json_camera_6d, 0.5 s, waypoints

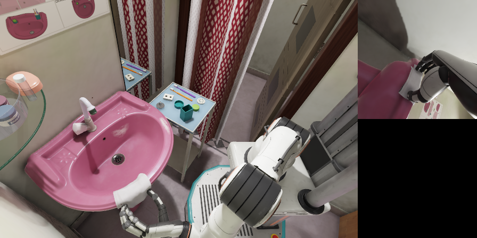R -157 325 775, -59 -69 42, -79 42 -44, 85, tips 22 14 176, 30 119 178, 6 123 177, -18 119 173, -39 120 155. Base. Camera 1572, 7 -65 -75
{"arm": {"position": [-0.157, 0.325, 0.775], "rotation": [-0.129, 0.594, 0.794, -0.794, 0.418, -0.442], "gripper": 0.085, "thumb": [0.022, 0.014, 0.176], "index": [0.030, 0.119, 0.178], "middle": [0.006, 0.123, 0.177], "ring": [-0.018, 0.119, 0.173], "little": [-0.039, 0.120, 0.155]}, "base": [0.000, 0.000, 0.000]}

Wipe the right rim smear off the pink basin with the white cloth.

{"arm": {"position": [-0.158, 0.323, 0.777], "rotation": [-0.124, 0.591, 0.797, -0.797, 0.418, -0.435], "gripper": 0.070, "thumb": [0.022, 0.023, 0.176], "index": [0.030, 0.109, 0.178], "middle": [0.005, 0.118, 0.178], "ring": [-0.018, 0.109, 0.173], "little": [-0.039, 0.111, 0.155]}, "base": [0.001, -0.001, 0.000]}
